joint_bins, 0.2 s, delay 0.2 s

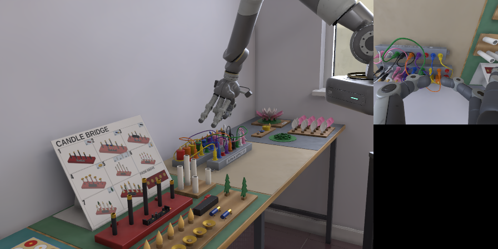R joints 33 44 -29 109 -118 -31 42, 393 -479 216, 17 -17 -97, 70 72 0, 20, tips 0 -22 158, 30 125 157, 0 20 160, -30 123 159. Torso joints 917. Base. Camera 800 1038 570, -16 -96 -23, -98 17 -4

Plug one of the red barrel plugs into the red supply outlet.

122 138 118 116 129 120 160 32 128 128 128 128 128 128 128 128 128 128 128 128 128 128 128 128
